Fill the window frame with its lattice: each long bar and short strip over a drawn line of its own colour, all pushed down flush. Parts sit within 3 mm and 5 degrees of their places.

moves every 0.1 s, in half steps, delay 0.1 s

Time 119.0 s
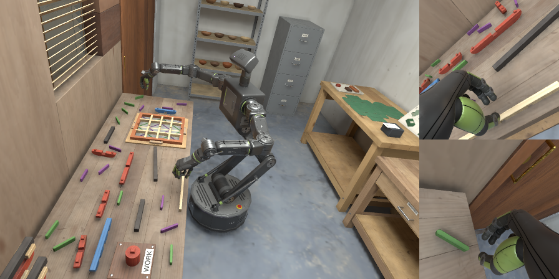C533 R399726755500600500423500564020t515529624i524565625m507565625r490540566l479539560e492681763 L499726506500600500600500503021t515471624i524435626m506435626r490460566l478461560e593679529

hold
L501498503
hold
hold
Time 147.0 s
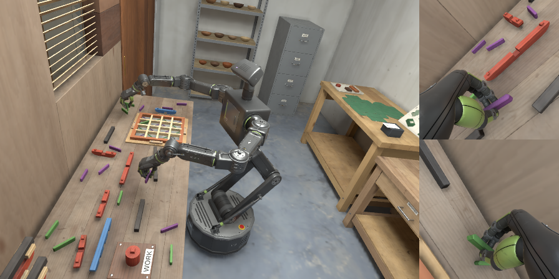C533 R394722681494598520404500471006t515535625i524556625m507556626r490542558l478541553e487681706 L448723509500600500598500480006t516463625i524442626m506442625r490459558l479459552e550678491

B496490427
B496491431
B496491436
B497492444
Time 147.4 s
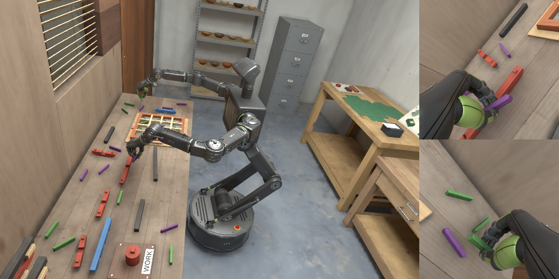C533 R409722718498598521401500489006t515535625i524556625m507556626r490542558l478541553e508681728 L431723539500600500593500463006t516463625i524442626m506442625r490459558l479459552e525678505

B498494456
B498496470
B499498483
hold
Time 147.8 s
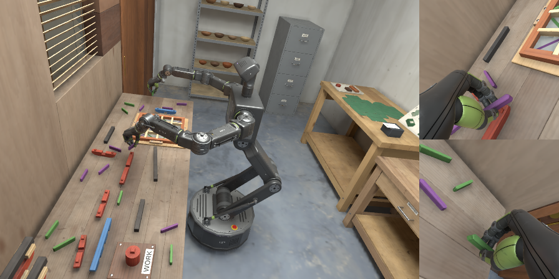C533 R420722737500598521400500499006t515535625i524556625m507556626r490542558l478541553e520681737 L424722556500600500589500454006t516463625i524442626m506442625r490459558l479459552e514678513

hold
hold
Rt501510497i500497499r500501499
hold
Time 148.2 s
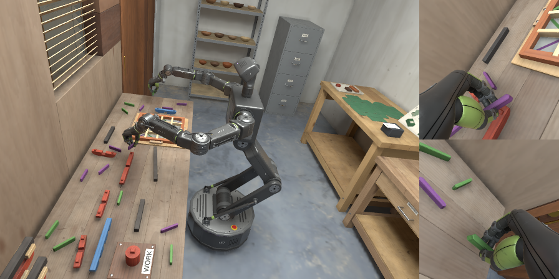C533 R420722736500598521400500499006t515535625i524556626m507556626r490542557l478541553e520681736 L424723556500600500589500454006t516463625i524442626m506442625r490459558l479459552e514678513

hold
hold
hold
L502498536498506502500
L501500575496512501500
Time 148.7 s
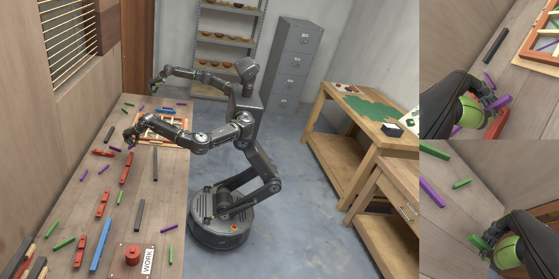C533 R420722737500598521400500499006t515535625i524556626m507556626r490542557l478541553e520681737 L424723556500600500589500454006t516463625i524442626m506442625r490459558l479459552e513678514

L499500605496516503500
L498500617496518503500
L499500621493518505500e458492563
L500502617493518505500e461492568
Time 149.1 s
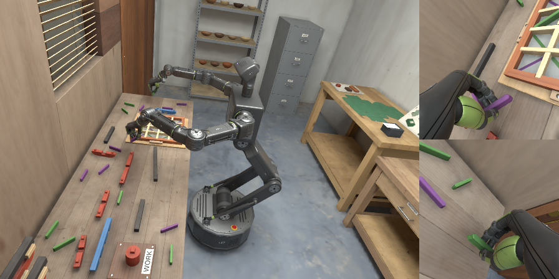C533 R420722737500598521400500499006t515535625i524556626m507556626r490542557l478541553e520681737 L423723580498600496582500443006t516463625i524442626m506442625r490459558l479459552e505678525

L500506613495518505500e463500572
L502512601498516504500e467508571
L501526575498512504500e479514554
L502536549500508502500
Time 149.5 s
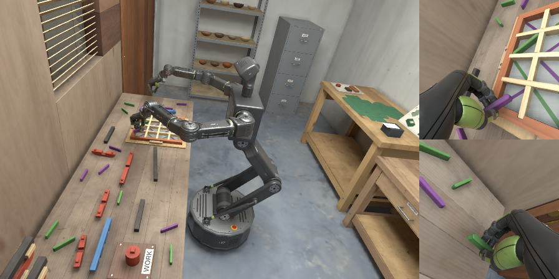C533 R420722737500598521400500499006t515535625i524556626m507556626r490542557l478541553e520681737 L422727604494600492574500432006t516463625i524442626m506442625r490459558l479459552e498679539

L502524520500504502500
hold
hold
hold
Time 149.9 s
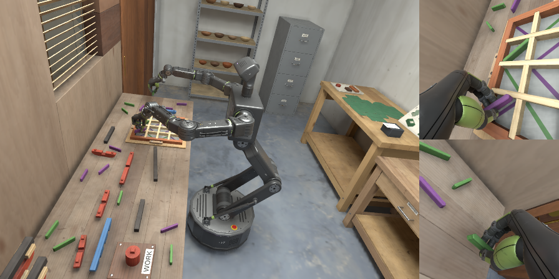C533 R420722737500598521400500499006t515535625i524556626m507556626r490542557l478541553e520681737 L422730607493599492572500431006t516463625i524442626m506442625r490459558l479459552e498680541

hold
hold
L502502498
L500508496500498498500
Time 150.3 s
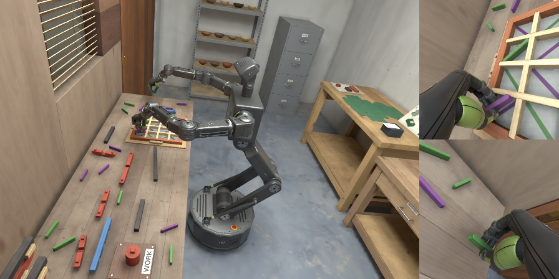C533 R420722737500598521400500499006t515535625i524556626m507556626r490542557l478541553e520681737 L422730607493599492573500431006t516463625i524442626m506442625r490459558l479459552e498680541

L500512496
L502512498
L506508503
L509504505
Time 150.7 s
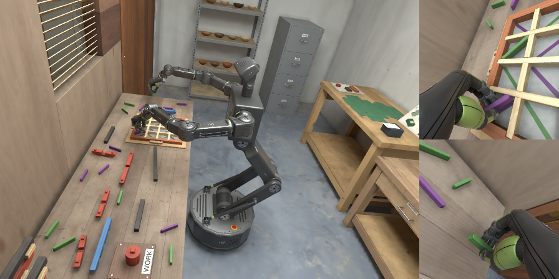C533 R420722737500598521400500499006t515535625i524556626m507556626r490542557l478541553e520681737 L422733607494600492573499432006t516463625i524442626m506442625r490459558l479459552e497682542

L508504503
L504508499
L500512496502500496500
L499516496507500493500t503492497i499505498m500503499r499499500l500499500
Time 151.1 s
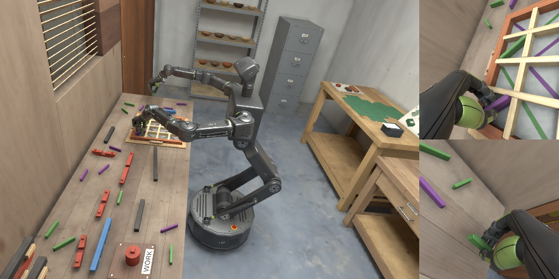C533 R420722737500598521400500499006t515535625i524556626m507556626r490542557l478541553e520681737 L423734607494600492573499432006t515463625i524442625m506442625r490459558l479459552e497683542

L499518494511500491500
L499516494511500491500
L500510496507500495500
hold
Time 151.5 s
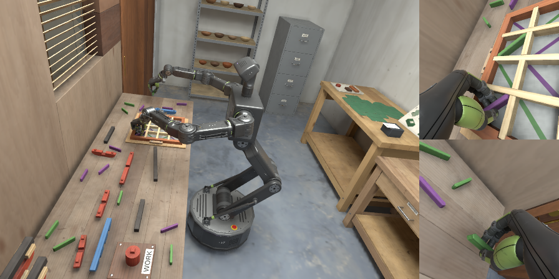C533 R420722737500598521400500499006t515535625i524556626m507556626r490542557l478541553e520681737 L422738607500600499573499432006t516464624i523443625m507443625r490458558l478458552e498686542

hold
hold
R503498456502492500500 Lt501495499i500502500m500501500
R505498414502482500500 L502500496t500499500i500499500m500499500
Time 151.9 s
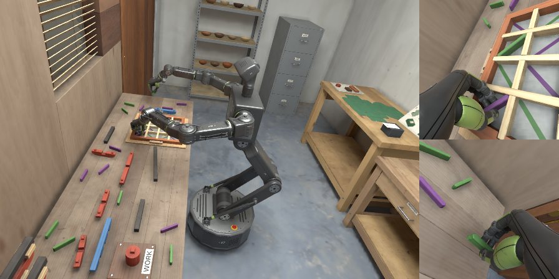C533 R421722734499598521400500497006t515535625i524556626m507556626r490542557l478541553e520681736 L422738607500600500573500432006t515464624i524443625m507443625r490458558l478458552e498687542

R504498386502476500500 L502494496t500502500i500498500m500497500
R505498376504476500500 L502488498t500504500i500496500m500495500
R506498372504474500500e475500477 L500476498i500496500
R506498370502474500500e469500470 L500462496i500498500
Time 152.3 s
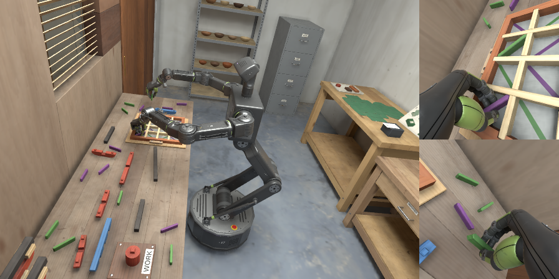C533 R421722705494597524403500476006t515535625i524556626m507556626r490542557l478541553e516682733 L422735607500600500573499432015t515468625i524438625m507438625r490458558l478458552e498685542

R506498372502474500500e464500463 L503448490t500502500r500500502l500501502
R508500370502474500500 L505436478r500500504l500502504
R507498374504474502500 L506444452r500501504l500500503
R506498372502472502500 L506460436r500500503l501501504e517480458
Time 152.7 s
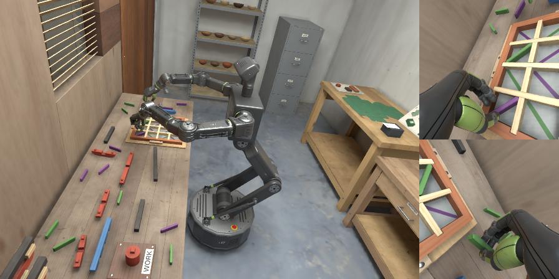C533 R422723677488596524410500457006t515535625i524556626m507556626r490542557l478541553e509683725 L423724600500600500573500432016t515469625i524438625m507438625r490459562l478460556e499680538

R506498370502472502500 L504480452i500499500r500500502l501501503
R506498370502474502500e459498437 L502492482r500500502l501501503
R505500376502474502500 Lr500500502
R505500376502474502500
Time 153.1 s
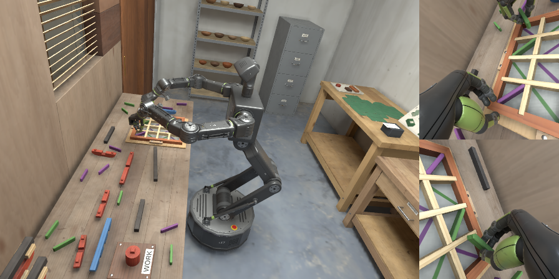C533 R422723653483596523419500442006t515535625i524556626m507556626r490542557l478541553e501683712 L423722596500600500573500432017t515469625i524437625m507438625r490459564l479461559e500678534

R507506380502476502500 Lr500501501
R507510390502478502500 Lr500501501
R506522418502482502500
R505532446502488502500e489514458
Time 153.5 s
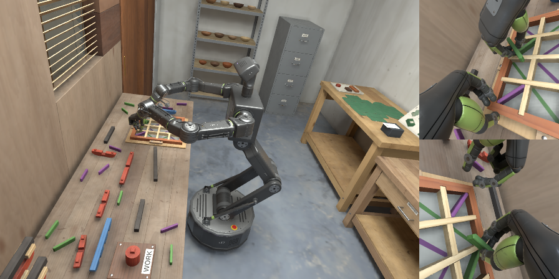C533 R423727628478595522430500429006t515535625i524556626m507556626r490542557l478541553e495685697 L423722596500600500573499432017t515469625i524437625m507438625r490459565l479461559e500678534

R503524476500494502500e496510481 Lr500500501
R503506494e499500496
Re498500498
R502496502
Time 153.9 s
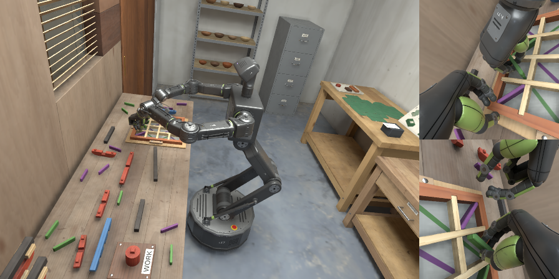C533 R423729626477595521431500428006t515535625i524556626m507556626r490542557l478541553e495686695 L423722596501600500573499432017t515469625i524437625m507438625r490460566l479461559e500678534

hold
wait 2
R502498502
R501498504 L502496502
hold
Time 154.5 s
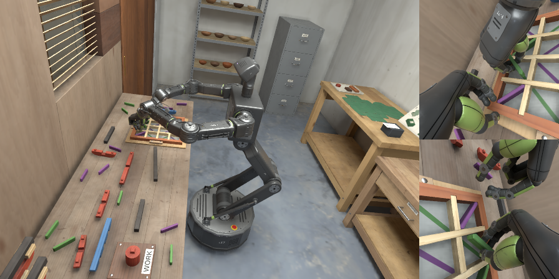C533 R422729627477595521431500428006t515535625i524556626m507556626r490542557l478541553e495686696 L423722596501600500573499432017t515469625i524437625m507438625r490460566l479461559e500678535

hold
hold
R502504500506496503500
R502510498510494503500
R502512498508496503500
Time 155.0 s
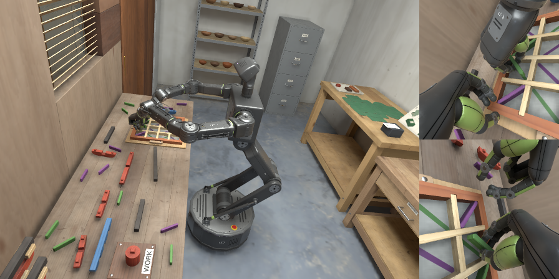C533 R422730627476594523432501426006t515535625i524556626m507556626r490542557l478541553e494686695 L423722596500600500573499432017t515469625i524437625m507438625r490460566l479461559e500678535

R502512498
R506508497
R509506495
R506506497
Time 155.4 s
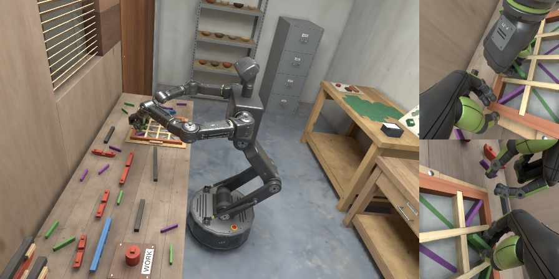C533 R423733626475593525433502426006t515535625i524556626m507556626r490542557l478541553e495687694 L423722596500600500573499432017t515469625i524437625m507438625r490460566l479461559e500678535

R504508500498500500500
R502510502496500498500
R500514504493500493500t502509497i499495499m499494497
R500518504491500491500
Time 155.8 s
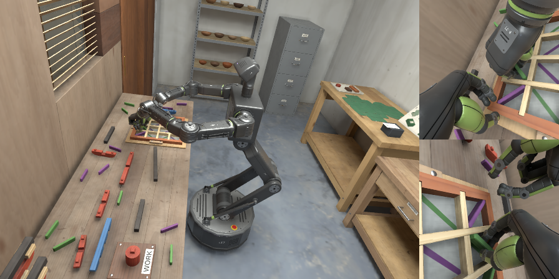C533 R423736626477595523433502426005t515535624i524557626m506556626r490542557l478541553e495689695 L423722596500600500573499432017t515469625i524437625m507438625r490460566l479461559e500678535

R500516504489500491500
R500508504493500493500
hold
hold
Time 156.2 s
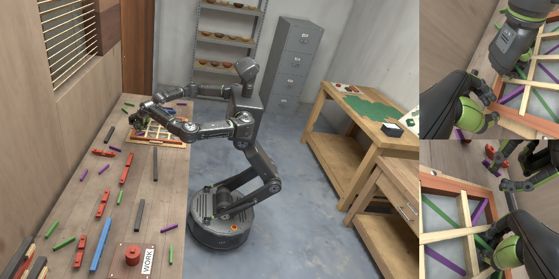C533 R422738626482597517433501426005t515535624i524556626m506555626r490542557l478541553e495690695 L423722596500600500573500432017t515469625i524437625m507438625r490460566l479461559e500678535

Rt501507498i499497499m500496498 L520498466500482500500t500502500i500498500m500498500
Rt501502500i500499500m500499500 L539498430500460500500
R504494502t500499500i500501500m500501500 L552498406500448502500
R504486502t500497500i500503500m500503500 L557500398500446500500
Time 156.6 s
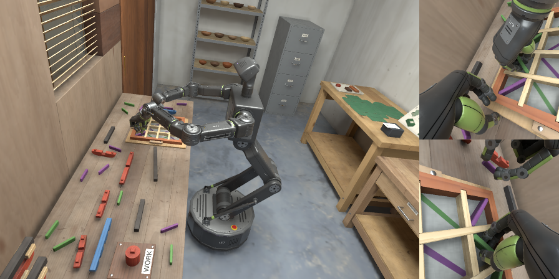C533 R422738626482597518433501426007t515534625i524557626m506557626r490542557l478541553e495690695 L429722584500600500587500451020t515471625i524435625m507436625r490460566l479461559e507677521

R502476502t500495500i500505500m500505500 L557500396500442498500
R501464504t500495500i500507499m500507499r500499504l500498502 L555498398500442500500
R498450514500504500500t500499499i500504499m500504499l500499504 L555498398498442500500e559492445
R494440530498510498500t500501500 L555498396498442498500e558492451
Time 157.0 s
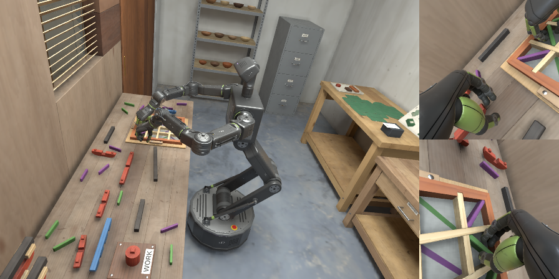C533 R423733627482597518433501426018t515529625i524563626m506562625r490542559l478540554e495687696 L440723564499600500599501487021t515471625i524435625m507436625r490460566l479461559e522676506

R490450563497520496500r500500502l500500503 L555498398500442498500e558496457
R486466595495530495500r500500502 L555498398500442498500e557496463
R482484615493538495500r500500502 L555498400498444498500
R481494625491540495500t500498500i499502500m500502500r500500502l501500502e523496557 L555498398498442498500
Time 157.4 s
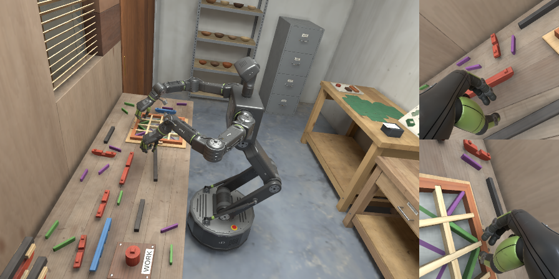C533 R420723642488598517421501439017t515531625i524563625m506563625r490541563l478540557e497684705 L452723541500600501596500529021t515471625i524435625m507436625r490460566l479461559e535675496

R480498629491540495500r500500502e525494556 L555498396498442498500
R480498629490542497500i500501500 L555500396498442500500
R481498625492542497500r500499501l500499501 L555500398500444500500
R481496625492540497500r500499501 L555498396500442498500
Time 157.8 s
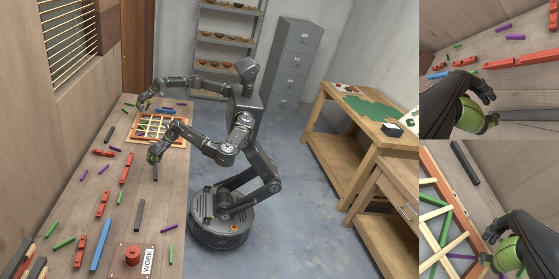C533 R415723672497599512405500469021t515529625i524565625m506565625r490541565l479539559e503683716 L465723516499600500571500571021t515471625i524435625m507436625r490460566l479461559e548675491

R481498625490540499500 L555498398498442498500
R481500625490540499500 L553498398498444498500
R483500625490540499500r500500501e514494520 L555498396500442500500
R484502613492538501500e508492513 L555498398500442500500
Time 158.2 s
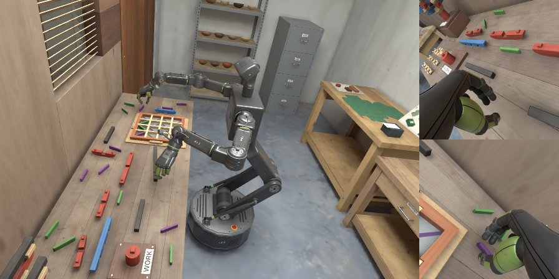C533 R411724699501600504400501499021t515529625i524565625m506565625r490540566l478539560e507683722 L477723493500600501534500594021t515471625i524435625m507436625r490460566l479461559e557676488

R486506595494532503500 L555498396498444500500
R491512571496522501500 L555498396498444500500
R497510542498512500500 L555500396500442498500
L555498398500442500500
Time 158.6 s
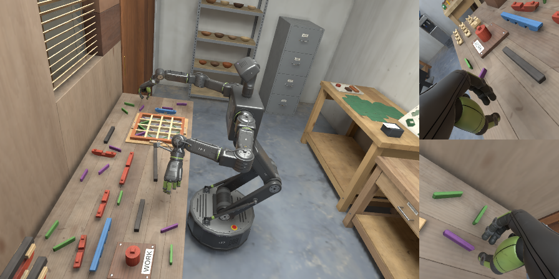C533 R408726714501600500401501517021t515529625i524565625m506565625r490540566l478539560e507683723 L489723470500600501492499600021t515471625i524435625m507436625r490460566l479461559e563676487

L555498400498444500500
L552500402498446500500
L542508421498456500500
L533514442498466500500
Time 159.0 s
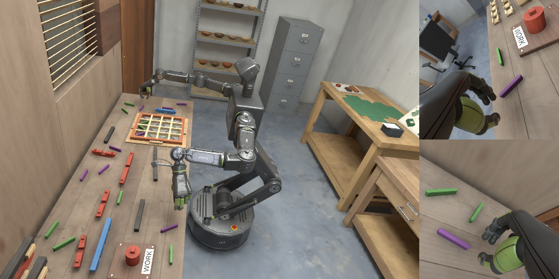C533 R408725714501600500401500517021t515529625i524565625m506565625r490540566l478539560e507683723 L500724450500600501454499589021t515471625i524435625m507436625r490460566l479461559e563676487

L518508470498482500500
L507500491
hold
hold
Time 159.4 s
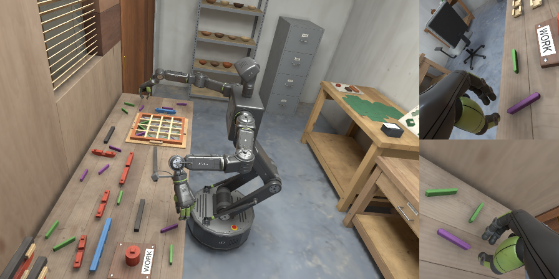C533 R408726714501600500401500517021t515529625i524565625m506565625r490540566l478539560e507683723 L502726445500600500447500585021t515471625i524435625m507436625r490460566l479461559e563677488

L502498502500500500500
hold
R497500488 L488500497
R492504465 L468504484
R488516448 L457518477500498500500
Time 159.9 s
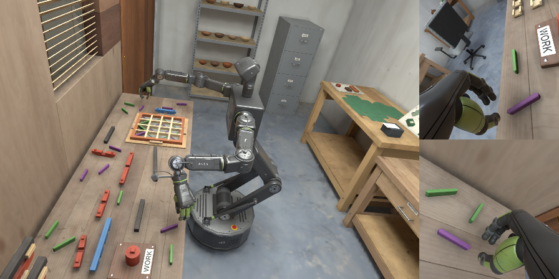C533 R408726712500600500401500516021t515529625i524565625m506565625r490540566l478539560e506683721 L500726444500600500447500585021t515471625i524435625m507436625r490460566l479461559e559677488

R487530446 L459534477
R491542461 L472544484e456502511
R498548482 L489546495
R504544497 L500538500
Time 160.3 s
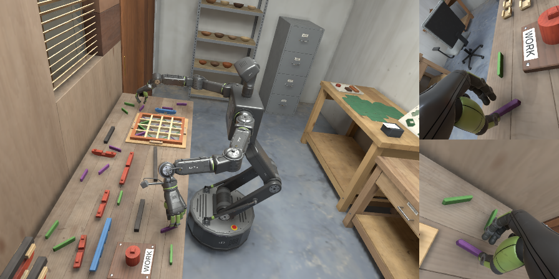C533 R405734702501600501401501516021t515529625i524565625m506565625r490540566l478539560e504687716 L492736440500600500446500584021t515471625i524435625m507436625r490460566l479461559e549678490

R506536503 L504532502
R502522502t500506500i500496500m500496500 L504520502t500494500i500505500m500505500
R502512500 L502510502
R502504500t500506500i500495500m500495500 L502504502t500494500i500505500m500506500
